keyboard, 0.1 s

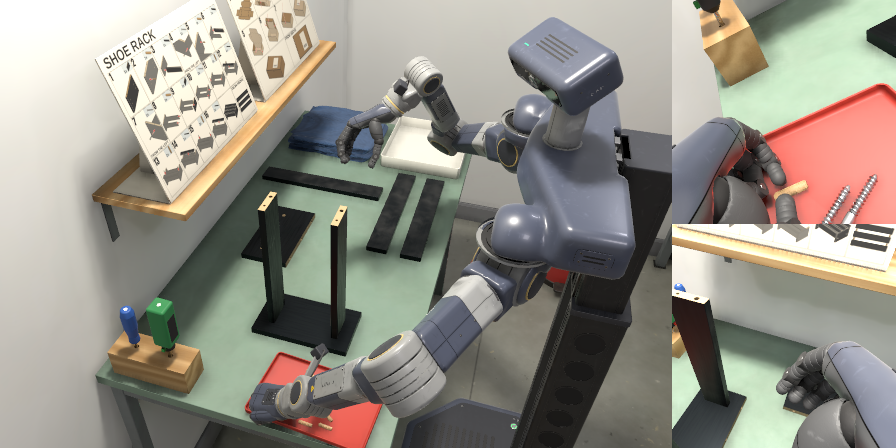R 54 722 1157, -15 87 -48, -95 1 31, 50, tips 15 14 125, 21 79 125, 4 79 126, -12 80 122, -28 82 109. L -121 1094 745, 10 96 26, 94 0 -34, 1, tips 18 -35 105, 19 -59 106, 6 -43 71, -10 -40 64, -21 -39 57. Base. Camera 1093, 0 62 79, 100 0 0

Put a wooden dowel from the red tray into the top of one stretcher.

L> z4
